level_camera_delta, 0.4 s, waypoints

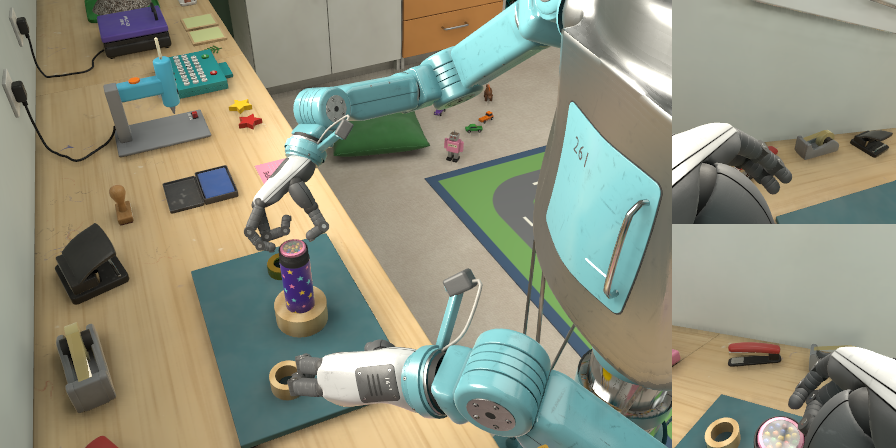R -100 610 710, 22 76 -61, -94 0 -35, 30, tips 16 16 107, 16 78 108, 6 44 74. L -28 560 461, -20 64 74, 96 0 26, 60, tips 15 -10 125, 21 -85 126, 4 -85 125. Base. Camera 1536, -4 62 78, 100 6 0

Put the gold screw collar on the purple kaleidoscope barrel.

R500464500500500500501t500500500i500500500m500500500 L500500500500500500501t500500500i500500500m500500500 B500500500
